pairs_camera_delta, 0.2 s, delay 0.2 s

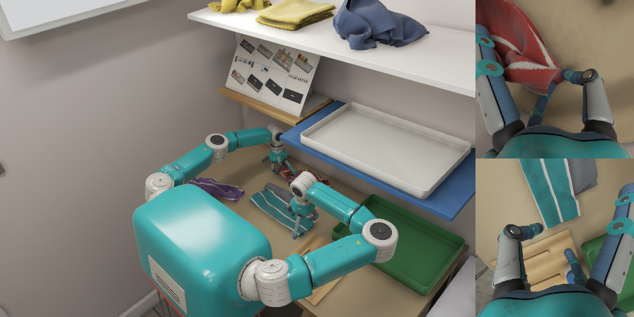R 236 213 1435, 10 59 80, 92 24 -29, 50, tips 0 -32 123, 96 0 108, 0 32 123, -93 0 111. L 196 52 1828, 15 77 63, -67 54 -51, 16, tips 0 21 123, 96 0 108, 0 -8 124, -96 0 108. Base. Camera 1153, -8 -80 -59

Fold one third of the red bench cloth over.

R: position x=+0 y=+0 z=+0 grip=+1 thumb thumb_x=+0 thumb_y=-1 thumb_z=+0 index index_x=+0 index_y=+0 index_z=+1 middle middle_x=+0 middle_y=+0 middle_z=+0 ring ring_x=-3 ring_y=+0 ring_z=-3 | L: position x=+0 y=+1 z=+2 rotation rx=+0.1 ry=+0.0 rz=+0.0 grip=-12 thumb thumb_x=+0 thumb_y=-3 thumb_z=-1 index index_x=+0 index_y=+0 index_z=+0 middle middle_x=+0 middle_y=+12 middle_z=-3 ring ring_x=+1 ring_y=+0 ring_z=+1
